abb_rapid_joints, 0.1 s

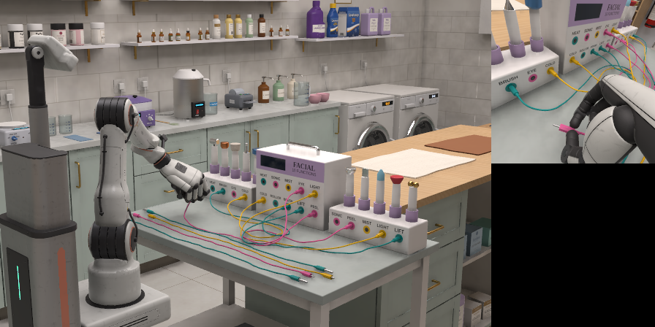R joints -40 6 112 -67 68 118, 579 248 54, 36 23 -91, 46 -89 -4, 0, tips 24 52 154, 26 78 157, 9 64 89, -14 61 80, -31 59 72. Torso joints 309. Base. Camera -1011 -1598 746, 69 69 -22, 70 -71 0
MoveAbsJ [-40.4,6.3,111.7,-66.7,68.1,118.4], vmax, fine, tool0;
g_MoveTo 0.0;
Set_thumb [24.3,51.6,154.5];
Set_index [26.0,78.1,156.9];
Set_middle [9.0,64.0,89.4];
Set_ring [-14.2,61.3,79.6];
Set_little [-31.2,59.1,72.4];
Set_torso [308.8];
Set_base [0.0,0.0,0.0];

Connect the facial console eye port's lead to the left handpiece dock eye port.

MoveAbsJ [-39.1,13.0,103.6,-68.3,76.1,120.2], vmax, fine, tool0;
Set_thumb [25.4,60.0,150.4];
Set_index [27.5,70.7,153.3];
Set_middle [9.0,63.3,90.1];
Set_ring [-14.4,61.7,79.3];
Set_little [-30.5,58.7,72.8];
Set_base [-0.1,0.0,0.0];
